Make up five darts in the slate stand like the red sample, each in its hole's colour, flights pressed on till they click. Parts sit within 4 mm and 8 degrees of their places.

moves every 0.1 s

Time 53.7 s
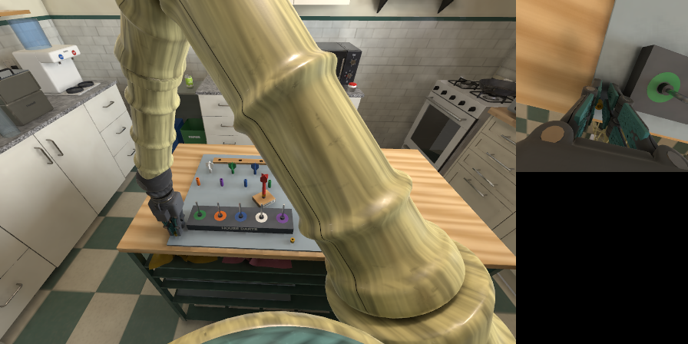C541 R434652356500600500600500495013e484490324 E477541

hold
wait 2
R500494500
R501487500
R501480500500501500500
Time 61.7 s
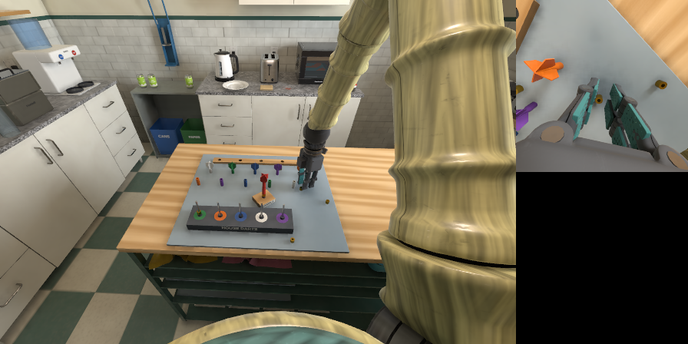C541 R552648406500600500535500406020e554486348 E477541

R500511500
R499507499
R499503499
R500501499
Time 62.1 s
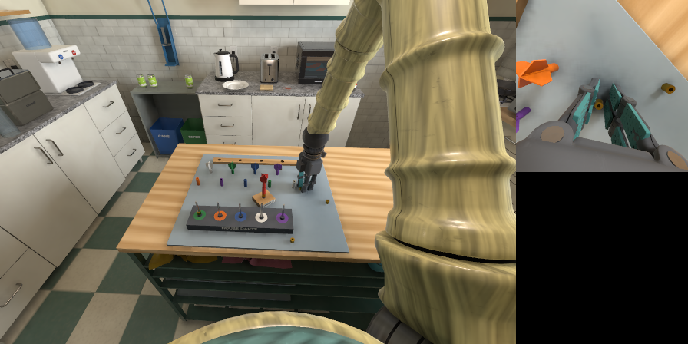C541 R552652406500600500535500406020e554488350 E477541

hold
R500500500500501500480
hold
hold
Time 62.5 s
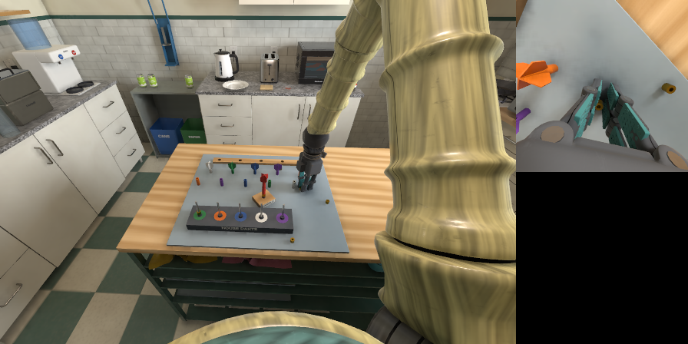C541 R552652406500600500534500406013e554488350 E477541

hold
hold
hold
R500494500
R499488499500499500500
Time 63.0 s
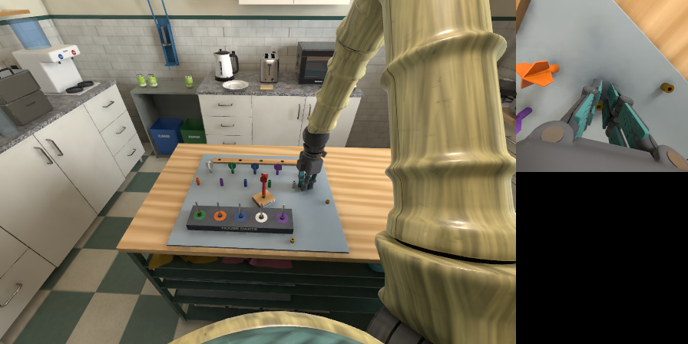C541 R552650406500600500534500406013e554487349 E477541

R493482494
R486478487500497500500
R475475478500493500500
R466472471500489500500
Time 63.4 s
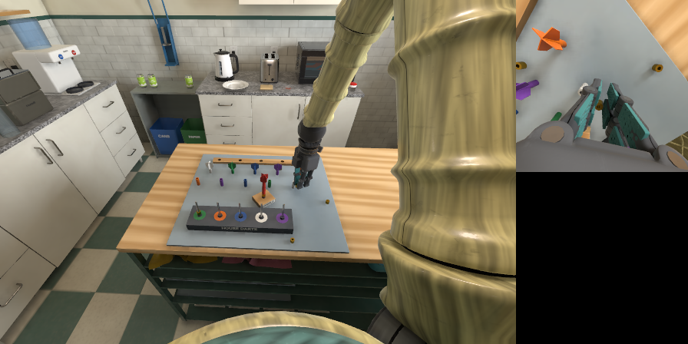C541 R544641398500600501541501409013e550480341 E477541

R460472467500484500500
R458473464499480500500e489476467
R457474463499478500500e492478467
R458475464499478500500e495480468
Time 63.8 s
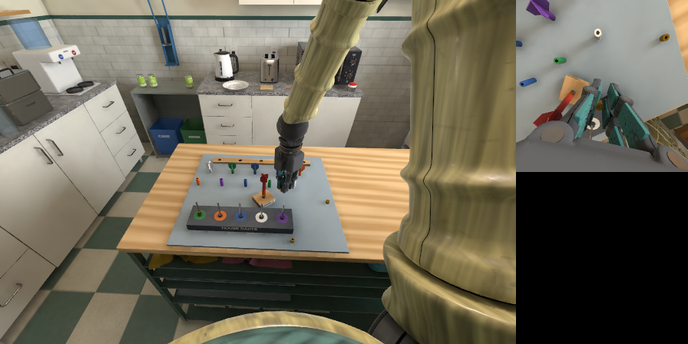C541 R526629383501600501567500426013e544469326 E477541

R461478467499478501500e497484472
R465481471499478501500e500487477
R471486476499481501500e503491483
R478489483499485501500e504494488
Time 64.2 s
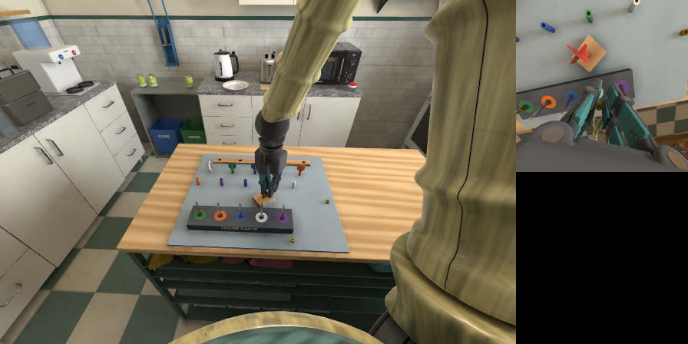C541 R511621371500600500586500449013e542462315 E477541

R485493488499490501500e504496493
R491495493500495500500e503498497
R496498497500498500500e502499499
hold
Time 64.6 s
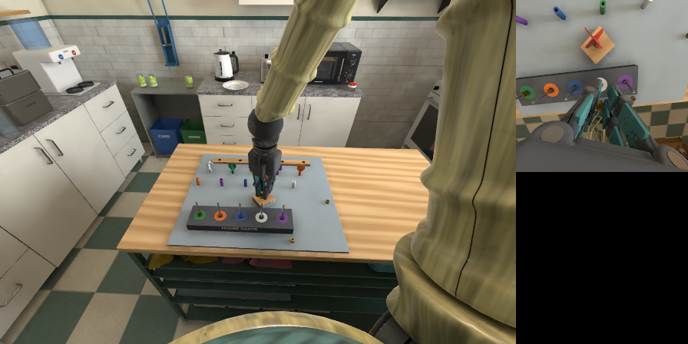C541 R508619368500600500590500456013e542461312 E477541

hold
hold
hold
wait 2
R500508498
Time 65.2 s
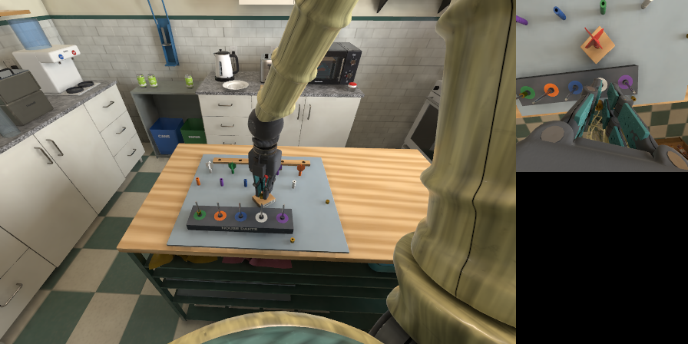C541 R508620368500600500590500456013e542461312 E477541

R500515497
R499515499
R499511500
R500509499
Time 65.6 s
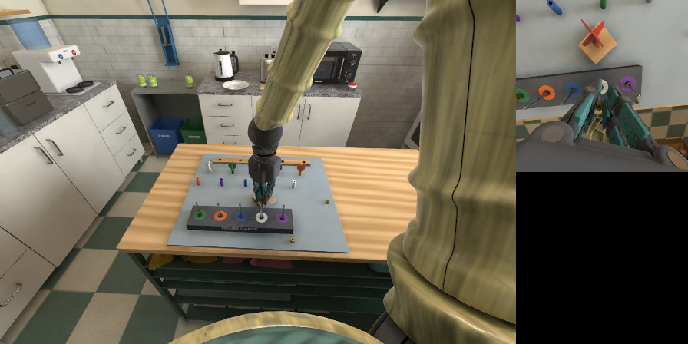C541 R508626368500600500590500456013e539464316 E477541

R500508499
hold
hold
hold
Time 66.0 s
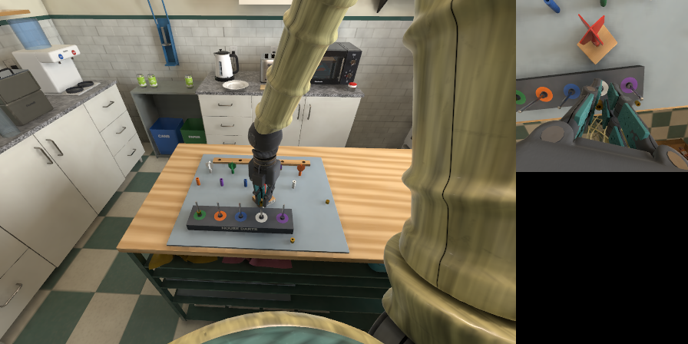C541 R508628368500600500590500456013e538465318 E477541

R500506499
R500513500
R500520500
R500523500
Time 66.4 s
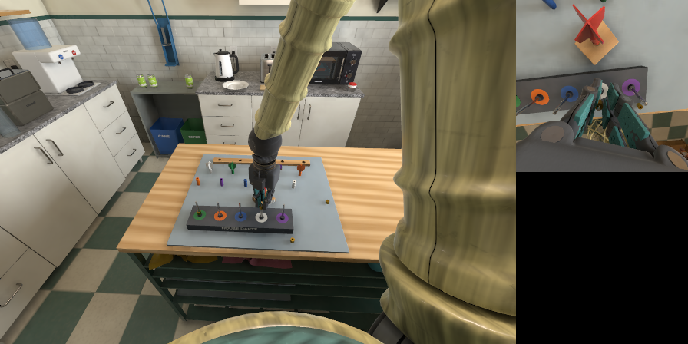C541 R508633367500600500590500456013e535467322 E477541

R500523499
R500520499
R500513500
R500507500500500500513
